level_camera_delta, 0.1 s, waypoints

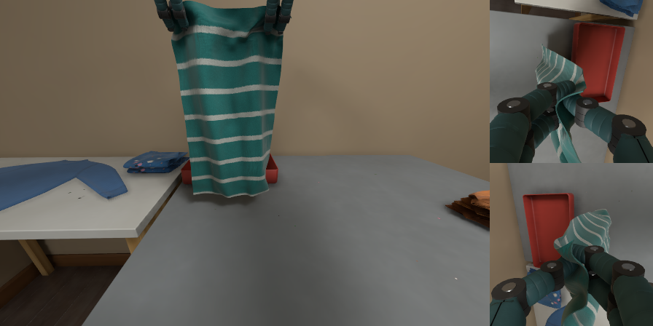R 53 -124 360, -1 94 35, 4 35 -94, 0, tips 0 -4 144, 12 3 147, -12 2 148. L -116 -125 349, -2 94 33, -4 -33 94, 0, tips 0 1 144, 12 -4 148, -12 -1 146. Base. Head 0 22. Camera 1080, 0 37 93, 100 0 0

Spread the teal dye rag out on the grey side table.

R500500500500500500500t500529479i500474484m500472482 L500500499500501500500t500470478i500527484m500525484 B500500500 E500501
